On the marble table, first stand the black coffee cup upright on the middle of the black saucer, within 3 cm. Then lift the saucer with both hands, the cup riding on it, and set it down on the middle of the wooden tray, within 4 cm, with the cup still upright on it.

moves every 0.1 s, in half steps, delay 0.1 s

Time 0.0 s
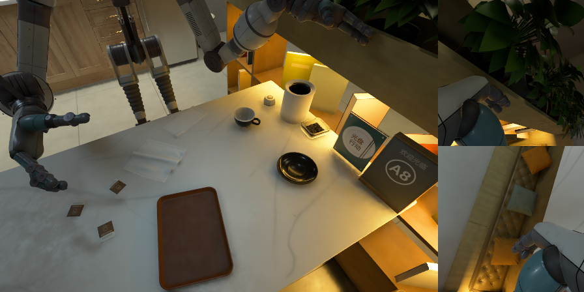C548 R417587328596501471473539412119t521486652i530630654m506630655e307631444 L589570419516504401408465483119t521513652i530370654m506370654e495641523

hold
L489510505504500500500
L472524512513502498500
L454538519519504497500
L438550524525506496500
L430556526528506497500
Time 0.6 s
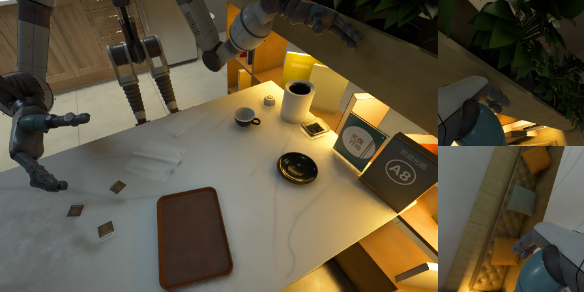C548 R417587328596501471473539412119t521486652i530630654m506630655e307631444 L580578423515516402407469481119t521513652i530370654m506370654e491643531

L429558527530506496500e479508564
L430560526531506495500e480506566
L428562525531506495500e480504562
L428562525530506496500e478504558
L428562525530506498500e478502554
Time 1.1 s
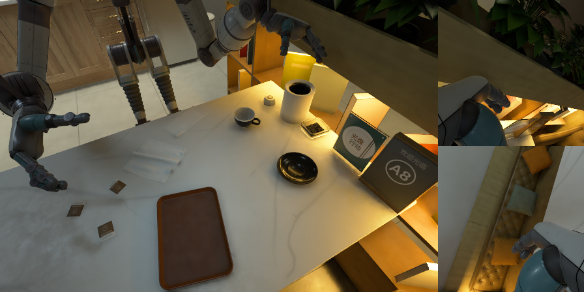C548 R417587328596501471473539412119t521486652i530630654m506630655e307631444 L561595430512541410405478477119t521514652i530370654m506370654e484645547

L431564523530508498500
L433566523530508496500
L433570523530506496500
L435570522528506497500e476498546
L437572521528506497500e480496544
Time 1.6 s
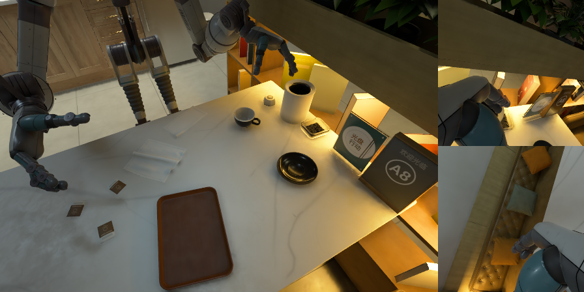C548 R417587328596501471473539412119t521486652i530630654m506630655e307631444 L543613437509563423403488478119t521514652i530370654m506370654e476645559

L438572520528506497500e478496540
L437572521528506497500e473494536
L437572521528506497500e476494532
L438572520529506499500e478496527
L440568519526506498500e479496522
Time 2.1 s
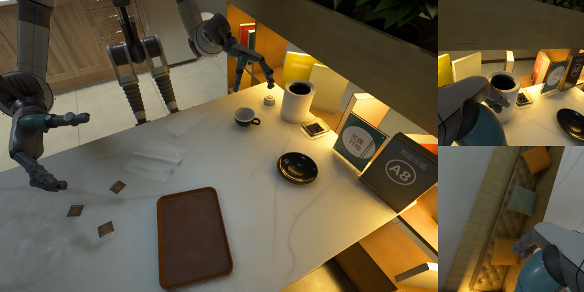C548 R417587328596501471473539412119t521486652i530630654m506630655e307631444 L526633444509580441402496480119t521514652i530370654m506370654e469644569

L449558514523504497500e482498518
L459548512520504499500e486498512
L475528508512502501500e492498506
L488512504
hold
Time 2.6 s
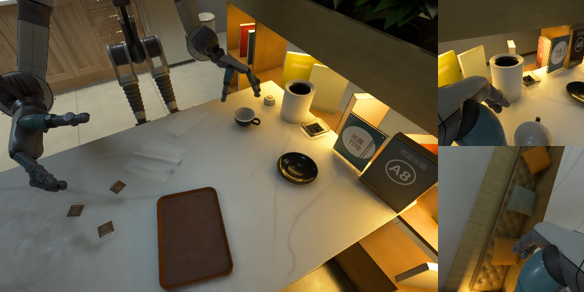C548 R417587328596501471473539412119t521486652i530630654m506630655e307631445 L517644447509588452402500482119t521514652i530370654m506370654e465643573

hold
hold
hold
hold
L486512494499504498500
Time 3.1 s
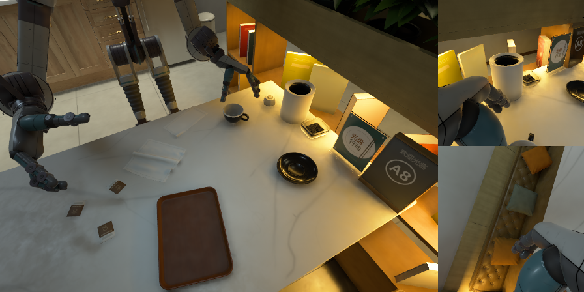C548 R417587328596501471473539412119t521486652i530630654m506630655e307631444 L517644447508588452402500482119t521514652i530370654m506370654e466644572

L470522486497508499500
L466526486497510499500
L472520489
L483512493498504501500
hold
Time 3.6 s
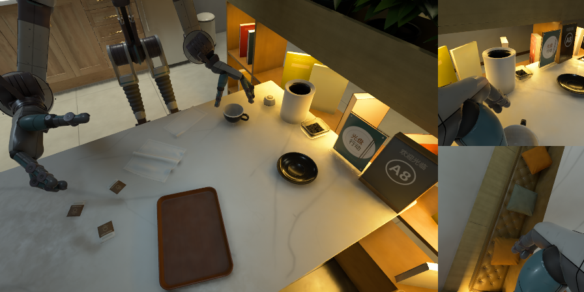C548 R417587328596501471473539412119t521486652i530630654m506630655e307631444 L510649444506587451401500488119t521514652i530370654m506370654e462643575

hold
hold
L500514496t500497501i500503501m500503500e505500502
L502530490t500494501i500507501m500507500
L502540490t500490501i500510501m500510500
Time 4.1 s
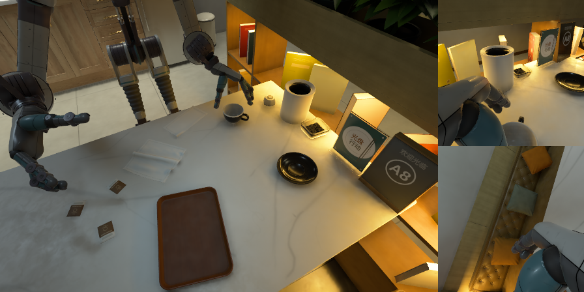C548 R417587328596501471473539412119t521486652i530630654m506630655e307631444 L510652443506587451401500489117t522511653i530374655m506373654e463643575

L499538494t500489501i500510500m500511500
L499534498t500489500i500510500m500511500
L500526500t500489500i500510500m500511500
L501514502t500490500i500511500m500511500e503496505
Lt500490500i500511500m500511500
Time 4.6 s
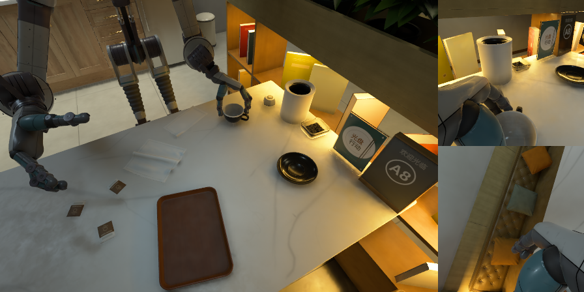C548 R417587328596501471473539412119t521486652i530630654m506630655e307631444 L510660442505587450401500489084t522494653i530391655m506390654e461643576

Lt500501500i500511500m500512500
Lt500498500i500501500m500499500
Lt500490500i500503500m500498500
Lt501481500i500504500m500497500
Li500507500m500502500
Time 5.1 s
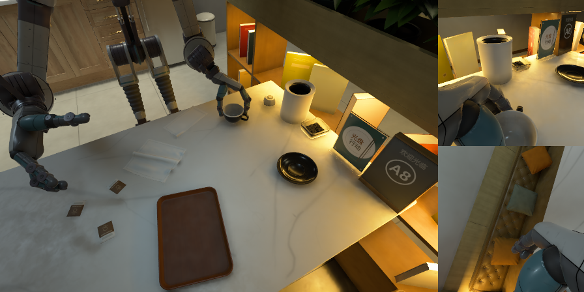C548 R417587328596501471473539412119t521486652i530630654m506630655e307631444 L510660442505587450401500489078t521492653i530392655m506393655e461643577

Lt501484499i500512499m500506499
Lm500507499
hold
Lt501485500
hold
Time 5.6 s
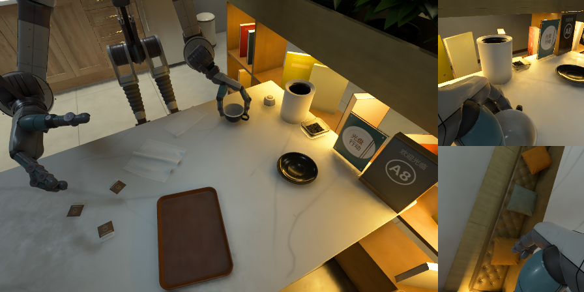C548 R417587328596501471473539412119t521486652i530630654m506630655e307631444 L510660442505587450401500489077t521492653i530393654m506395654e461643577

hold
R517510503497496504500 L500484500
R537520506495490507500 L500468500
R555528511492484511500 L504454494
R566536511489480514500 L509450487502502499500e523508470
R578542512488478520500 L522454469502504499500e542510454
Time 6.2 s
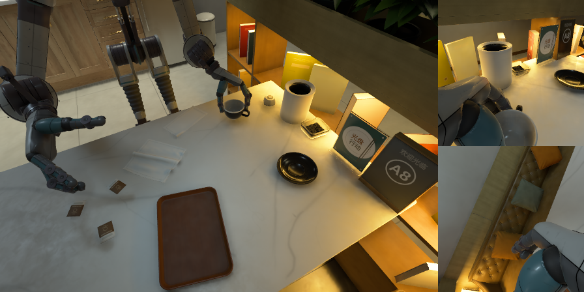C548 R428592330598507481480532408119t521486652i530630654m506630655e307629440 L511651441506587451401500489077t521492653i530393654m506395654e463644573

R586546515488476520500 L534466452500508500500e550510443
R590548515488474520500 L543480438500510500500e550508439
R590548515486474521500 L548492435500510500500t502484499i499511500e550504439
R590546515486474521500 L551494432500508500500e551500441
R591550517486474521500 L549498433498508501500e549498442
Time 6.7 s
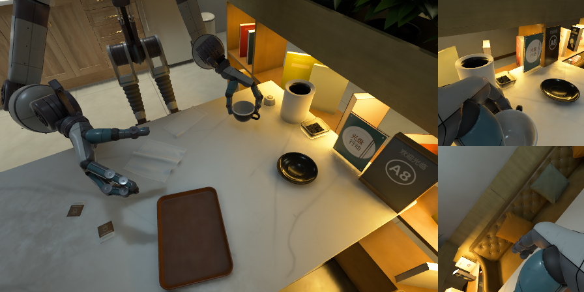C548 R452606335597524501497518402119t521486652i530630654m506630655e312623427 L522647425502587451400500497077t522491653i530393654m506395654e476645556

R591546517486474521500 L549498433498510501500e548496444
R591548517488474520500 L549500433500510500500e545496446
R591544517488474520500 L549498433499510498500e544492444
R590544519486474521500 L549498433499510498500e543490447
R591546521484474522500 L550500435498510501500e544488449
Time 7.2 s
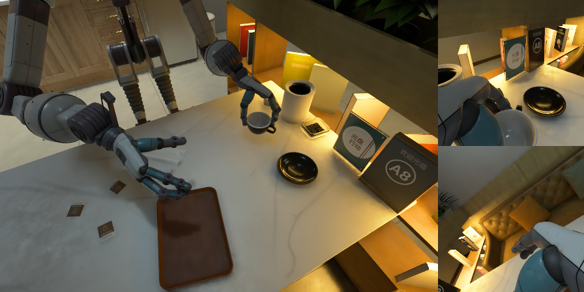C548 R476619340589542519518507402119t521486652i530630654m506630655e324615412 L534647407497587451400500506077t522491653i530393654m506395654e489644541

R594544522486474521500 L552500434498510501500e544486449
R594544522487474522500 L552502434497512499500e540484451
R595544524487474522500 L552504434499512498500e540482451
R595542524484474522500 L553504435499512498500e541478452
R595544524484474522500 L553504437498512501500e539476453
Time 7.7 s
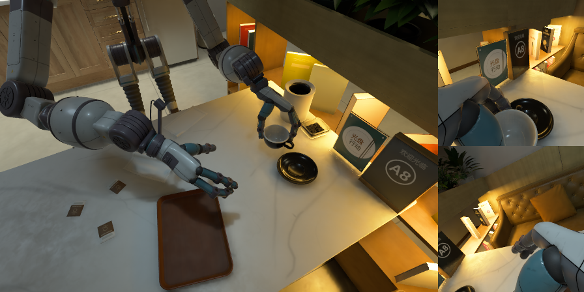C548 R500632346572561532540500408119t521486652i530630654m506630655e345607401 L548647389492587452401500516077t522491653i530393654m505395654e500639527

R595542524486474521500 L552504438498512501500e537476452
R593544525486474521500 L549504442499510498500e535476453
R585542522488476520500 L545504446499510498500
R577534519488480517500 L539502453497508499500
R562526516489484514500 L530502462498506501500
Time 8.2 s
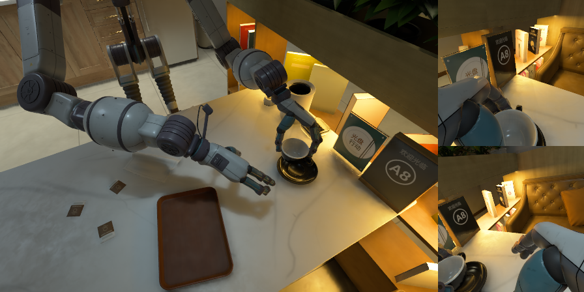C548 R523643352552577538560499420119t521486652i530630654m506630655e371599396 L560648374487587452403500526077t522491653i530393654m505395654e509632514

R547520514490488512500 L522504473500506500500
R523510506494492505500 L512500485
R506504504
hold
R500498500500502500500
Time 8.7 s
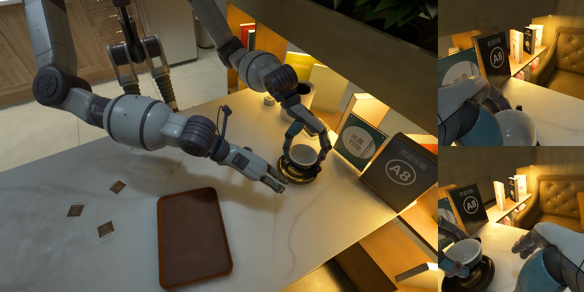C548 R529646354545581538565499424119t521486652i530630654m506630655e380597396 L563649370486587453404500528077t522491653i530393654m505395654e511631511

hold
hold
L499516503
L496532506
L495540507
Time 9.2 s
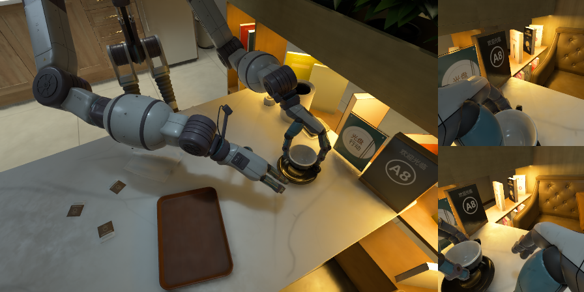C548 R529646354546581538565499424119t521486652i530630654m506630655e380597396 L563652371486587453404500528077t522491653i530393654m505395654e509631512

L498534505
L502528504
L501522502
L500510500
hold
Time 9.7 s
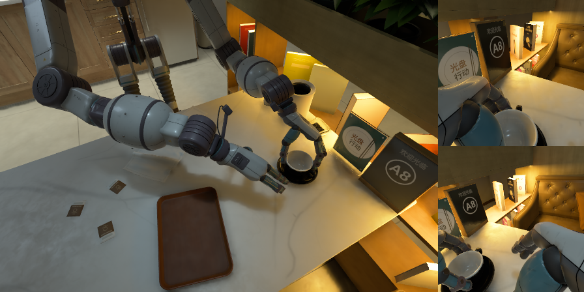C548 R529646354546581538565499424119t521486652i530630654m506630655e380597396 L563658371486587453404500528077t522491653i530393654m506395654e508633513

hold
Lt499484500m501504500
L500504500t499488500i499509500m501503500
Lt500496500i500503500m500501500
Lt501500500i500499500m499500500
Lt500501500m499499500
Li500499500m500499500
Lt500501500i500499500m500498500
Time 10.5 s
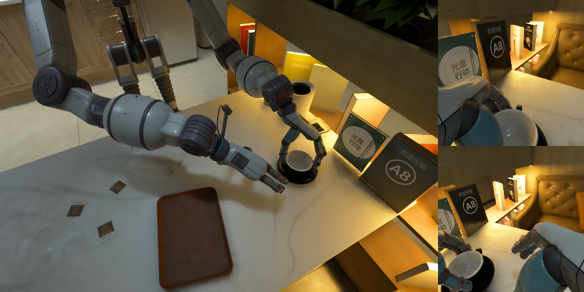C548 R529646354546581538565499424119t521486652i530630654m506630655e380597396 L563659371486587453404500528080t523493653i530391654m505394654e508633513

Lt500503500i500497500m500497500
Lt499506500i500494500m500493500
Lt499508500i500492500m500490500
Lt499509500i500490500m500489500
Lt499510500i500492500m500489500
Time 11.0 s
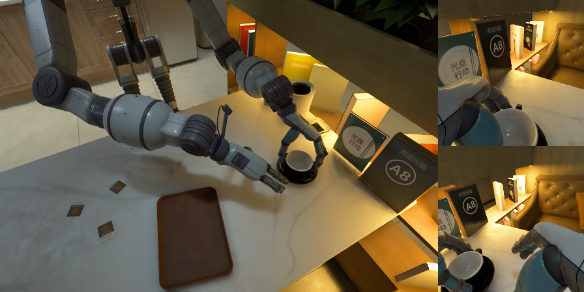C548 R529646354546581538565499424119t521486652i530630654m506630655e380597396 L563659371486587453404500528098t522501653i530383654m505384654e508633513

Lt500510499i500489499m501489500
Lt500509499i500491499m501489500
hold
hold
Lt500501500
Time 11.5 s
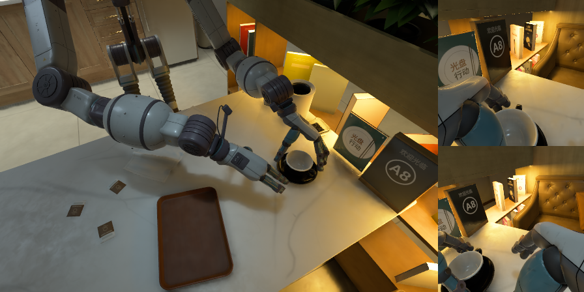C548 R529646354546581538565499424119t521486652i530630654m506630655e380597396 L563659371486587453404500528119t521514652i530370653m506370654e508633513

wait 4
L500498500
hold
hold
hold
R503502501 L500498500
R517508503e516494501 L501486506
R535516507 L505472515
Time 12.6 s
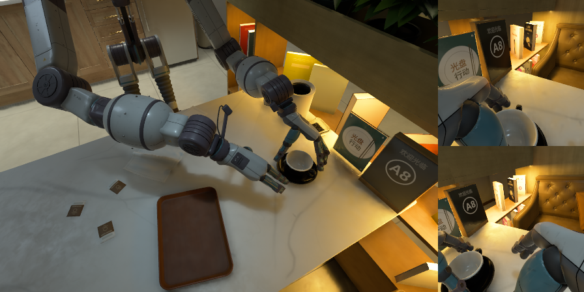C548 R529647354546581538565499424119t521486652i530630654m506630655e382596397 L563658371486587453404500528119t521514652i530370653m506370654e508633513

R553522511 L512468528500502500500e523492529
R562528516 L517472538502506499500
R564528515 L521492546502510499500
R561526514 L523512545504512498500
R550522511 L521522537504510498500
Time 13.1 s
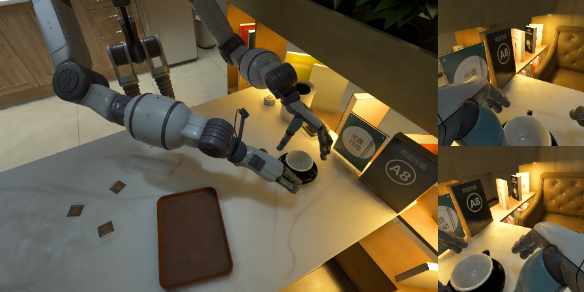C548 R544653358545580538565500424119t521486652i530630654m506630655e399595403 L566653380485588454406501533119t521514652i530370653m506369654e514631523

R539518507e548482516 L516516528502508499500
R521510503e527482504 L508510516
L503502505500502500500
hold
hold
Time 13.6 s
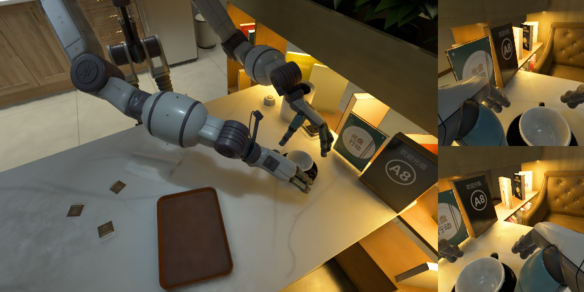C548 R551656359545581538565499424119t521486652i530630654m506630655e406592405 L569656386483588456407501537119t521514652i530370653m506369654e516630528

hold
R501500502
Li499500500m500502500
R500500500 Li497500500m499518500
Li494500500m500557482
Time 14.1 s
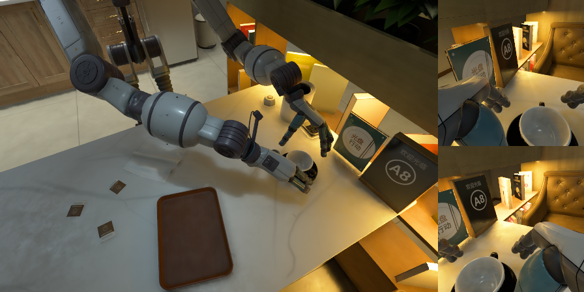C548 R550656359545581538565499424119t521486652i530630654m506630655e406593405 L569656385483588456407501537119t521514652i530370653m506371654e516630527

Li493501500m501567458
Li494501500m503554442
Li497500500m502523455
Lm501507478
Lm501501493
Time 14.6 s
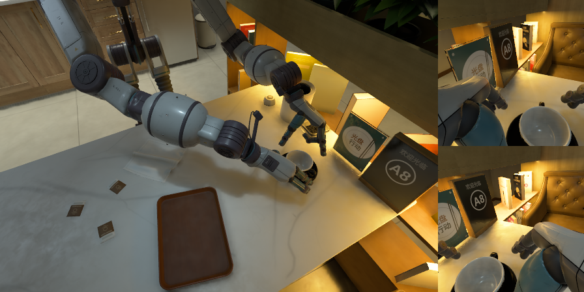C548 R550656359545581538565499424119t521486652i530630654m506630655e406592405 L569656385484588456407501537086t521514652i522371653m508445596e516630527

hold
Lm500500499
Ri498500500m500484500
Ri495500500m500452488
Ri493500499m502431459
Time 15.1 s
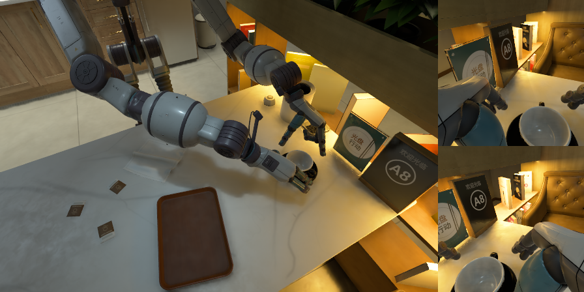C548 R550656359545581538565499424114t521486652i528629654m506612654e406592405 L569656385483588456407501537085t521514652i522372653m508445593e516630527

Ri494500499m503443442
Rm503471452
hold
Rm500499492
hold
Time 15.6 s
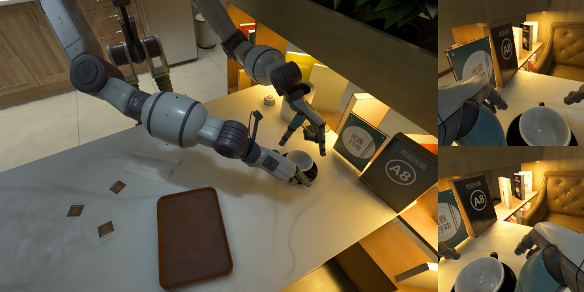C548 R550656359545581538565499424085t521486652i522629653m509555594e406593405 L569656385484588456407501537085t521514652i522372653m508445593e516630527

Rm500500499
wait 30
R500522500e506498504 L501522502
R500542500e515496508 L501544502
R504554503e523496511 L498554496
R510546506e528494515 L496546488
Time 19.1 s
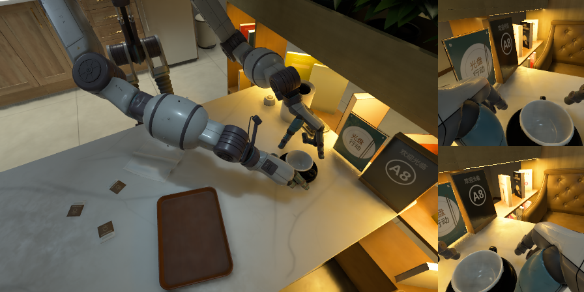C548 R551663359545581538565499424086t521486652i522629653m509555593e409592406 L569663385483588456407501537085t521514652i522372653m508445593e515631528

R512536510e529496517 L494536487
R508524507e522498513 L495526489
R504512504e513498509 L497512495
hold
L497508499
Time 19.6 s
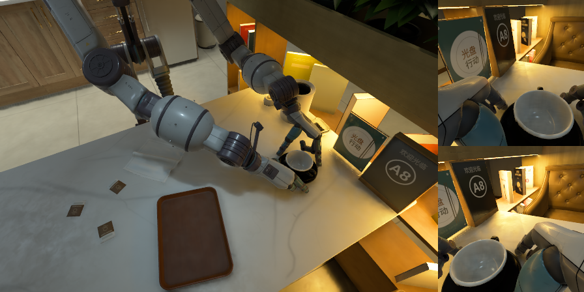C548 R552669361545581538565499424086t522486652i522629653m509555593e414591409 L568668383483588456407501538085t522515652i522372653m508445593e513631525

hold
Lt500499500i500497499
hold
Ri499500500 Lt499498501i499497499
hold
Rt498500500
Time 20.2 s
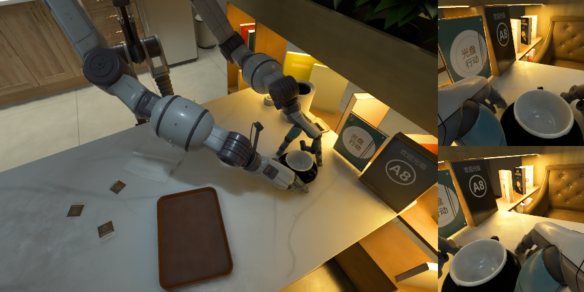C548 R552669361545581538565499424086t522486652i522630653m509555593e414591409 L568668383482588457407500538086t522514652i522370652m508445593e513631525

hold
Rt498501500
Li499500500
Li499500500
Ri500499500 Li500501500
Ri500498500
R504502503t500506502i500490503 L497504495t499497501i500503501
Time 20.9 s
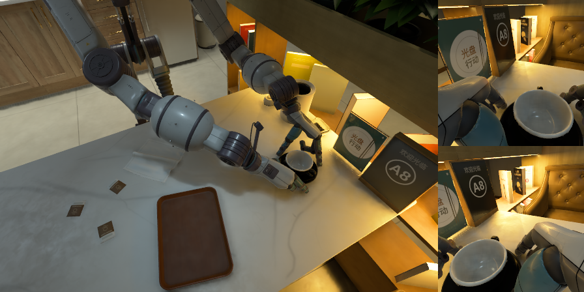C548 R552669361546581538565499424085t522486652i522629652m509555593e414591409 L568668383483588457407500538086t522514652i521370652m508445593e513632525

R512498510t500509501i500486502 L495498485t499494501i500506502
R515496512t500512501i500484502e512490501 L493496481t500490501i500510502
R511500508t500508501i500486500e509490500 L495498487t500488501i500511501
Rt500503501i500498501 Lt501496501i500504501
Rt501506503i500496502m500500498 Lt502494503i501506502m500500498
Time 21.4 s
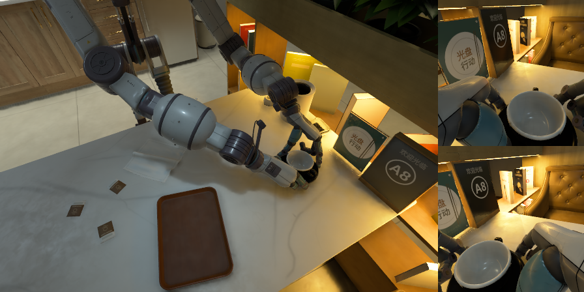C548 R554668362546581537564499424075t520491652i521618654m509555593e415590409 L567668381483589457407501537079t519510651i520376653m508445593e512632523

Rt502510503i501492503m500499496 Lt503494504i501508503m500501496
Ri501489502 Li501510503
Rm500500496 Lt502494502m500500496
Rm500500496 L496500497t502493502i502510503m500500496
Rt502510502m500500496
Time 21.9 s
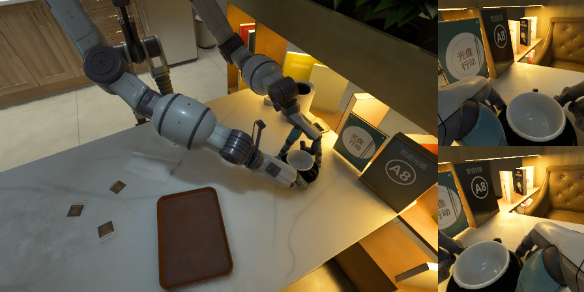C548 R554668362545581537565499424074t520492653i521618655m509554588e415590409 L568667381483589457407501537078t520509653i520376654m508446587e512632523

Lt502490503i502511503m500500496
Rm500500496
Lt502491502m501500496
Rm500500496
R505498506 L496496496m500500496
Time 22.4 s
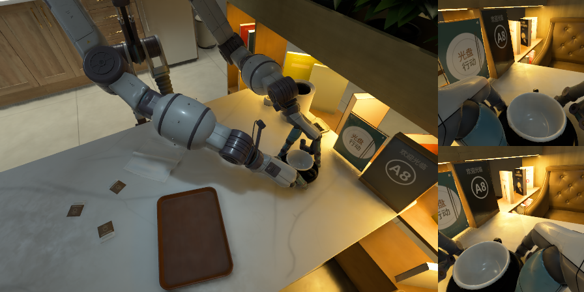C548 R554668362545581538565499424073t520492653i521618655m509554582e415590409 L568667381484589456407501537077t520509653i520377655m509446582e512632523

R503486505m500501497 L496484496
R499468503 L493468495500502500500
R493452499 L487450491m500498499
R479450493499502498500 L471450483500504500500
R454464480500504500500 L449462470500506500500
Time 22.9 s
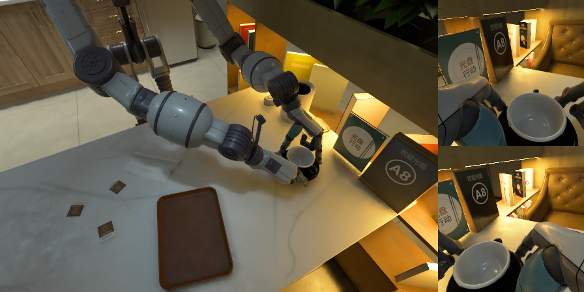C548 R552660361546581537564499423073t520493653i520618655m509555579e407587402 L566659379484589457407502538077t519508653i520377655m509444579e513631522

R434480471502506499500e420494453 L432478458501508502500
R425490462502508499500e415496456 L423488449501510502500
R422496461500508500500e417500464 L420492448500510500500
R418500463500506500500e419504472 L417496450498510501500e478508464
R420496462501506497500e419504476 L417494450498510501500e478504464
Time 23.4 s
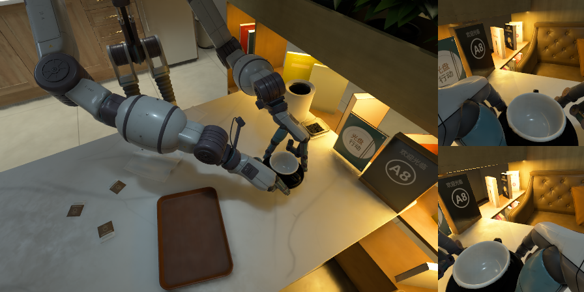C548 R532657350548581534558499419073t520493653i520618655m509555579e386586392 L547657368481589458410501544077t519508653i520377655m509444579e508633514

R419496460501508497500e422502479 L418494447499510503500e475504459
R420500462500508500500e424502482 L418498447501510502500e472504458
R422498461500508500500e428500485 L418496447500510500500e472504458
R422496461500508500500e429498489 L418496447500510500500e469502457
R420498462499508498500e430498490 L418498449499510503500e469500457
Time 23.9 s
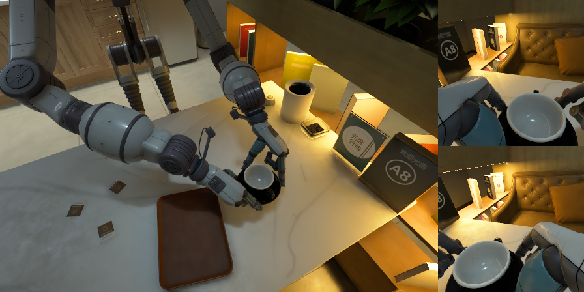C548 R510657339550581530552500414073t520493654i520618655m509555579e366586387 L527656355478589460414501551077t519508653i520377655m509444579e501634503

R421496459499508498500 L418496447499510503500e469500455
R421498459502508499500 L418496447500510500500e470498454
R421498459502508499500 L418496447500510500500
R423498458500508500500 L418494447500510500500e485488456
R424498460500508500500 L418496447498510501500e503480456
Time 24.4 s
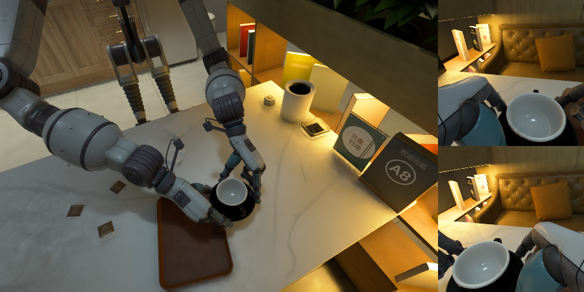C548 R489657327553581526545500410073t520493654i520618655m509555579e348585386 L506656342475589462418501558077t519508653i520377655m509444579e494633492

R424496460499508498500 L419496447499510503500e499480453
R424498460499508498500 L420498448499512503500e505476453
R426498459500508500500 L420496448500510500500e507472452
R435500464500506500500 L429500453500510500500e511470454
R444508470500506500500 L440508461e505476462
